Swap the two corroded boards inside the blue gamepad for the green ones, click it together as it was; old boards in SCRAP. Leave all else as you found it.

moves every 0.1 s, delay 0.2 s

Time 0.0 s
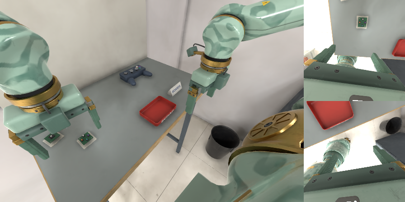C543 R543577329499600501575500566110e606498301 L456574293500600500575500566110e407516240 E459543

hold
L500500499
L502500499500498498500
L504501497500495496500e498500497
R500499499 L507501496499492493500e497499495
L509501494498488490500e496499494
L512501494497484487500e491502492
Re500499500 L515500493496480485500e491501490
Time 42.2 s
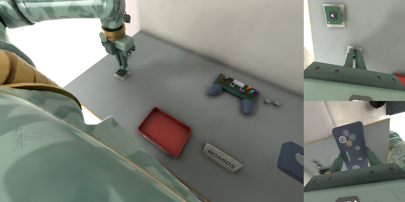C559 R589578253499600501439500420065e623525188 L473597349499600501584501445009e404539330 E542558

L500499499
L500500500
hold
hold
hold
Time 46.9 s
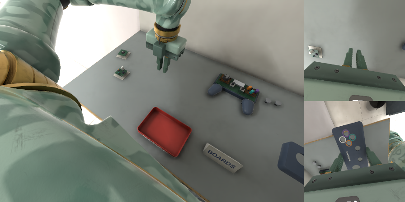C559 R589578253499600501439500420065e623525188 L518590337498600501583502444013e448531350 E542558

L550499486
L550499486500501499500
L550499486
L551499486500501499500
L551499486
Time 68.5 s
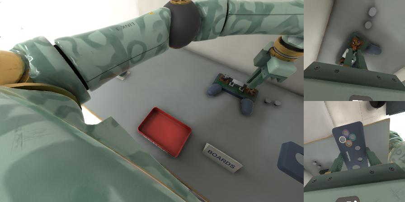C559 R589578253499600501439500420065e623525188 L588593323498600502470501405013e517540322 E542558

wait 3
L499500500
L499502501500499500500
L499505501500498499500
L499508501
L499508501
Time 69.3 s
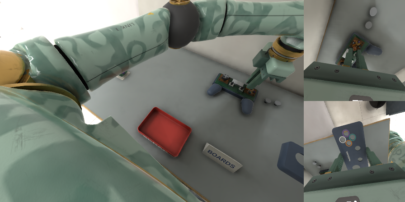C559 R589578253499600501439500420065e623525188 L588594324499600501472501404013e517541323 E542558

hold
L500501499
hold
L500500499500500500495
hold
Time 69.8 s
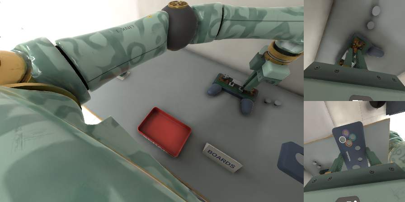C559 R589578253499600501439500420065e623525188 L588597324499600502472501404013e516543323 E542558

hold
L499499500
L499499500500500500497
L499499500500500500506
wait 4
L499487500
L496475500
L483475502500501500500
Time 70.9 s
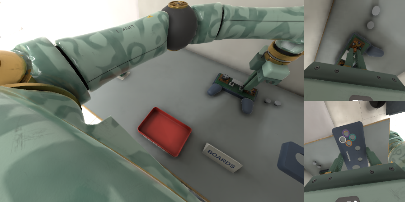C559 R589578253499600501439500420065e623525188 L588596324499600501472501404009e516542324 E542558

L468484506500502500500
L455492510499503500500
L448497511499504501500
L445501511499504501500
L444502510499504501500
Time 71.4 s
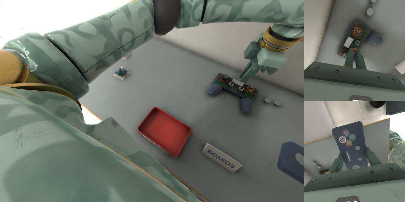C559 R589578253499600501439500420065e623525188 L574587327501600502469502405009e500538338 E542558

L444502511499503501500
L444501511500503502500
L445501511500504502500
L445501511500504501500
L445501511499504501500
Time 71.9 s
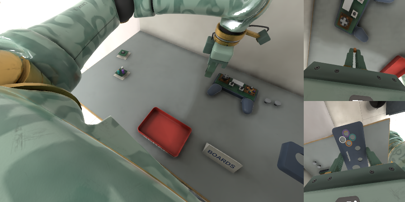C559 R589578253499600501439500420065e623525188 L546588332500600501463501407009e474538349 E542558

L445501511499504501500
L445501511500504501500
L445502510500503501500
L445502510500503501500
L445501511499504500500
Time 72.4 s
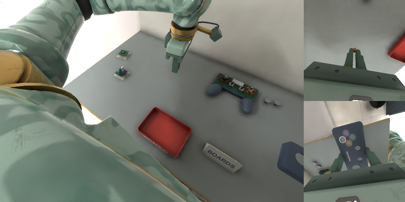C559 R589578253499600501439500420065e623525188 L518588338500600501456501410009e444539350 E542558

L445501511500504500500
L445501511500504501500
L445501511500503501500
L446502511500503501500
L449502510500504500500
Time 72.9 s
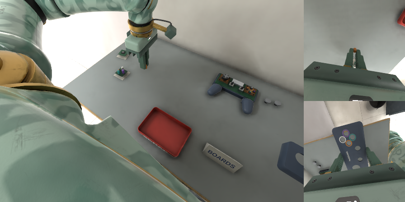C559 R589578253499600501439500420065e623525188 L490589343500600501450501413009e415539339 E542558

L456502509500504500500
L470508507
L483514504
L493511502
hold
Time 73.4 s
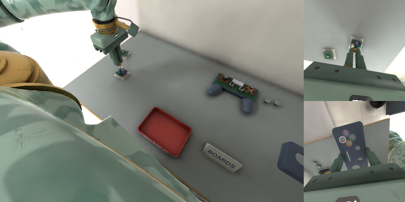C559 R589578253499600501439500420065e624525188 L468592347500600500446500416009e399537326 E542558

hold
hold
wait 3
L500501499
L500503499
L500504500
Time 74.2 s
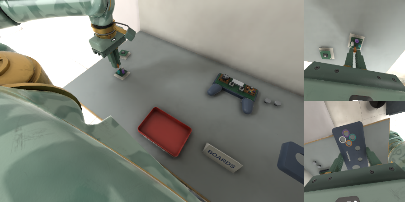C559 R589578253499600501439500420065e623525188 L467594348499600500446500416009e399537325 E542558

L499504500
L499505500
L500505499
L500505499
L500504500
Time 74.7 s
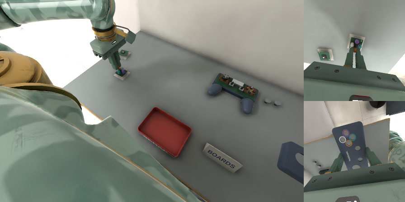C559 R589578253499600501439500420065e623525188 L467596348499600500446500416009e399537325 E542558

L500503500
hold
hold
hold
hold
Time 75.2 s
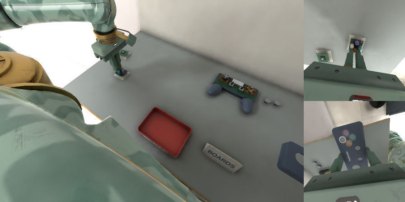C559 R589578253499600501439500420065e623525188 L467598347499600500446500416009e399537325 E542558

L499500500500500500510
L499500500500500500504
hold
hold
L501493499
L504481498
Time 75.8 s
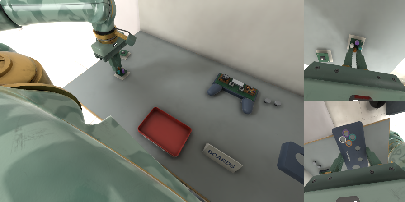C559 R589578253499600501439500420065e623525188 L467598348499600500446500416013e399537325 E542558

L514478496
L530485493500501500500
L544493490
L551497489
L553499488500501500531
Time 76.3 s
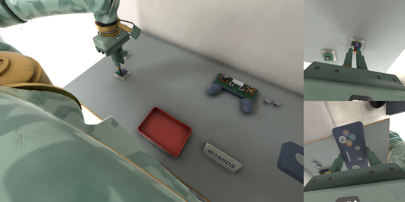C559 R589578253499600501439500420065e624525188 L476591346500600501445500416013e408539334 E542558

L553499488
L553499488500501500500e556501524
L553499488
L553499488
L553499488500501500500
